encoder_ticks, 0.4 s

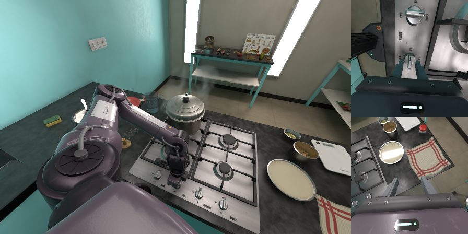R joints 119 83 -106 138 -75 -17 -38, 452 -285 1163, 58 1 -82, 1 -100 0, 62. L joints 76 66 -112 125 -63 -24 78, 301 244 905, 0 0 -100, 92 39 0, 32. Torso joints 848. Base. Head 46 42. Camera 113 60 1566, 52 53 -67, 72 -70 0
3396,2991,844,3616,1199,1854,1620,62,2911,2795,773,3474,1327,1770,2934,32,848,0,0,2048,2570,2524

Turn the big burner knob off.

3397,2991,844,3616,1199,1854,1619,62,2887,2787,766,3451,1360,1756,2911,32,848,0,0,2048,2570,2524
